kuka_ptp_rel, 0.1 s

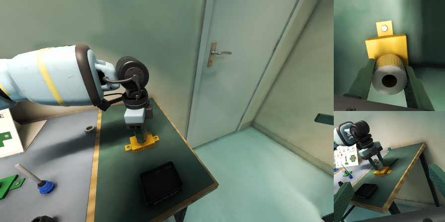R joints 40 46 50 132 -61 74 -10, 401 -335 187, 57 82 -7, 80 -57 -19, 110. L joints 150 21 -100 91 -71 88 159, 548 73 48, 0 2 -100, 100 2 0, 40. Torso joints 199. Base. Camera 267 -4 330, 83 -4 -56, -5 -100 0

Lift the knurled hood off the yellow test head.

L: PTP_REL {A1 0.22, A2 -0.02, A3 0.46, A4 -0.22, A5 0.17, A6 0.56, A7 -1.99}
L: GRIP(30.4)
